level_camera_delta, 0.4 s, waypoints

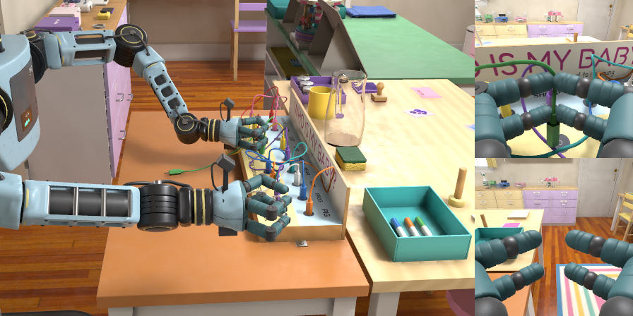R 102 471 837, 100 0 9, 9 -1 -100, 19, tips 19 -18 109, 19 18 109, -19 18 109, -19 -18 109. L 101 585 1407, 99 1 -11, -11 0 -99, 0, tips 19 6 108, 19 -7 109, -19 -8 109, -19 8 109. Base. Camera 696, 1 42 91, 100 -2 0

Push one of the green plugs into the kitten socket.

R500500500500500500499t500500500i500500500m500500500r500499500 L481499510500500500500t500494496i500509492m500509493r500490493 B500500500
